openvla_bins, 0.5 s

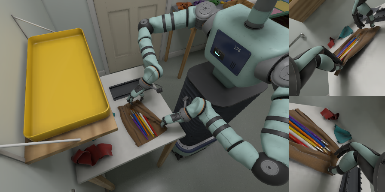R -44 31 804, -3 60 80, -91 31 -27, 40, tips 12 13 104, 18 66 106, 3 65 105. L 95 143 728, -31 53 78, 89 -11 43, 0, tips 12 -32 105, 19 -40 105, 5 -40 106. Base. Camera 709, 3 -59 -80

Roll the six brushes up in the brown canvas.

120 136 139 128 128 128 127 128 128 128 128 128 128 128 128 128 128 128 128 128 128 128 2 128 128 128 128 128 128 128 128 128 128 128 128
